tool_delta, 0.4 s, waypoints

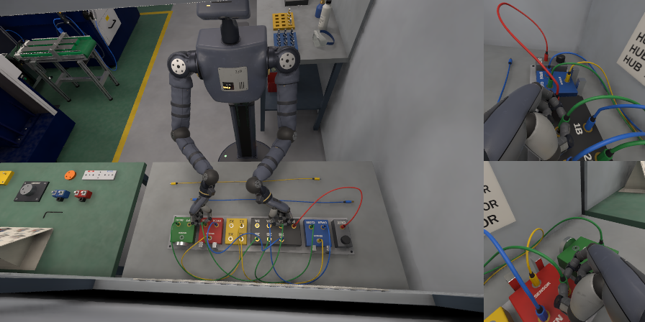R -248 979 227, 25 72 -65, -92 -4 -39, 2, tips 18 34 107, 18 57 108, 7 45 63, -10 43 55, -22 42 51. L 102 970 210, 5 67 -74, -100 3 -4, 2, tips 17 -34 107, 18 -57 109, 7 -45 63, -10 -43 55, -22 -42 50. Base. Camera 1053, -7 87 49, 100 8 0

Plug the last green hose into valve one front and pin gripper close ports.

R496499504500501500498t501509496i502491495m500500500r500500500l501499501 L495500503500500500498t501490495i502510493m500500500r500500500l501501501 B500500500
